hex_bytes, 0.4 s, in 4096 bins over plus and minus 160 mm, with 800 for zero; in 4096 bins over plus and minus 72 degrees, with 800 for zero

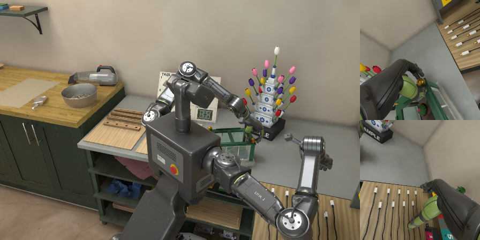R 515 811 898, 0 100 0, 74 0 67, 96, tips 15 -12 123, 21 106 124, 4 106 125, -13 107 122, -28 104 102. L 366 898 1245, 0 100 1, -100 0 4, 28, tips 15 -26 124, 24 -69 126, 6 -68 125, -10 -41 65, -21 -40 58. Base. Camera 1065, -1 53 85, 100 1 0

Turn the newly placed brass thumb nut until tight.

8048048008008008000008008008008008008008008008008008008008008008007FB7FF8077F881231BB7880080080080080080080080080080080E80A80780E812800800800
